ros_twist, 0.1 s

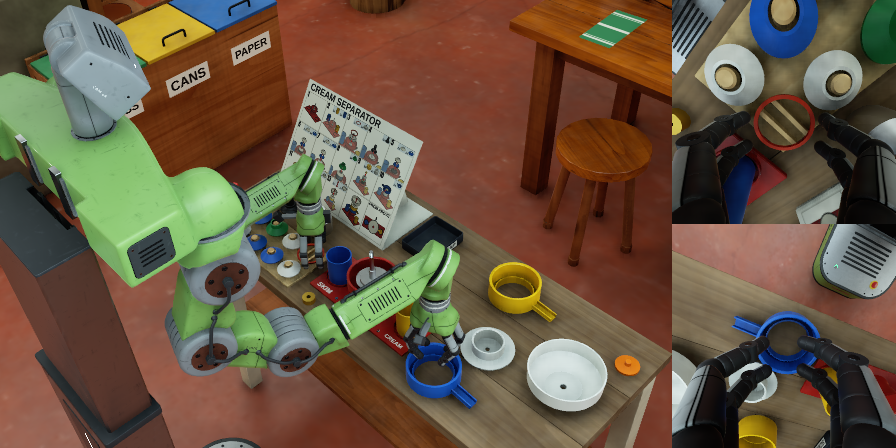R 454 -316 861, 0 0 -100, -39 92 0, 30, tips 19 -23 146, 18 23 147, -18 23 147, -18 -23 146. L 526 159 768, -1 1 -100, 71 71 0, 75, tips 19 45 146, 18 -45 146, -18 -45 146, -18 45 146. Base. Camera -311 -1011 2174, 45 58 -68, 74 -66 -7

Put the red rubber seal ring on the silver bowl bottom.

right_twist: {linear: {x: 0.000, y: 0.000, z: 0.000}, angular: {x: 0.00, y: 0.00, z: 0.00}}
right_gripper: {position: 0.030}
right_thumb: {thumb_x: 0.000, thumb_y: 0.000, thumb_z: 0.000}
right_index: {index_x: 0.000, index_y: 0.000, index_z: 0.000}
right_middle: {middle_x: 0.000, middle_y: 0.000, middle_z: 0.000}
right_ring: {ring_x: 0.000, ring_y: 0.000, ring_z: 0.000}
left_twist: {linear: {x: 0.000, y: 0.000, z: 0.000}, angular: {x: 0.00, y: 0.00, z: 0.00}}
left_gripper: {position: 0.074}
left_thumb: {thumb_x: 0.000, thumb_y: -0.022, thumb_z: 0.000}
left_index: {index_x: 0.000, index_y: 0.017, index_z: 0.000}
left_middle: {middle_x: 0.000, middle_y: 0.019, middle_z: 0.000}
left_ring: {ring_x: 0.000, ring_y: -0.022, ring_z: 0.001}
cmd_vel: {linear: {x: 0.000, y: 0.000}, angular: {z: 0.00}}
